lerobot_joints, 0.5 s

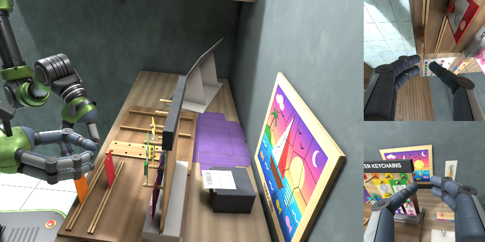R joints 60 5 127 93 -99 45, 481 -460 321, 100 -3 -8, -3 -100 0, 22, tips 0 -20 145, 12 19 147, -12 19 146. L joints -51 15 112 -8 -73 -136, 417 -248 152, -1 -51 -86, 96 -25 14, 15, tips 0 17 146, 12 -16 147, -12 -15 147. Torso joints 586. Base. Camera 565 -845 614, 16 85 -50, 99 -13 9
{"right_j1.pos": 59.9, "right_j2.pos": 5.0, "right_j3.pos": 127.3, "right_j4.pos": 93.1, "right_j5.pos": -98.5, "right_j6.pos": 45.3, "right_grip.pos": 17, "right_thumb_x.pos": 0.0, "right_thumb_y.pos": -20.2, "right_thumb_z.pos": 145.4, "right_index_x.pos": 11.5, "right_index_y.pos": 18.8, "right_index_z.pos": 146.5, "right_middle_x.pos": -11.5, "right_middle_y.pos": 19.0, "right_middle_z.pos": 146.4, "left_j1.pos": -51.2, "left_j2.pos": 15.3, "left_j3.pos": 112.2, "left_j4.pos": -7.8, "left_j5.pos": -72.6, "left_j6.pos": -135.8, "left_grip.pos": 12, "left_thumb_x.pos": 0.0, "left_thumb_y.pos": 16.7, "left_thumb_z.pos": 145.7, "left_index_x.pos": 11.5, "left_index_y.pos": -15.7, "left_index_z.pos": 147.0, "left_middle_x.pos": -11.5, "left_middle_y.pos": -15.5, "left_middle_z.pos": 147.0, "t1.pos": 585.5, "forward.pos": 0.0, "left.pos": 0.0, "turn_left.pos": 0.0}

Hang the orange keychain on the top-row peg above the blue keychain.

{"right_j1.pos": 59.9, "right_j2.pos": 5.0, "right_j3.pos": 127.3, "right_j4.pos": 93.1, "right_j5.pos": -98.5, "right_j6.pos": 45.3, "right_grip.pos": 17, "right_thumb_x.pos": 0.0, "right_thumb_y.pos": -19.8, "right_thumb_z.pos": 145.5, "right_index_x.pos": 11.5, "right_index_y.pos": 19.1, "right_index_z.pos": 146.6, "right_middle_x.pos": -11.5, "right_middle_y.pos": 19.2, "right_middle_z.pos": 146.4, "left_j1.pos": -51.0, "left_j2.pos": 13.4, "left_j3.pos": 109.2, "left_j4.pos": -7.9, "left_j5.pos": -68.1, "left_j6.pos": -134.6, "left_grip.pos": 12, "left_thumb_x.pos": 0.0, "left_thumb_y.pos": 16.7, "left_thumb_z.pos": 145.6, "left_index_x.pos": 11.5, "left_index_y.pos": -16.1, "left_index_z.pos": 147.0, "left_middle_x.pos": -11.5, "left_middle_y.pos": -15.6, "left_middle_z.pos": 146.9, "t1.pos": 585.5, "forward.pos": 0.0, "left.pos": 0.0, "turn_left.pos": 0.0}
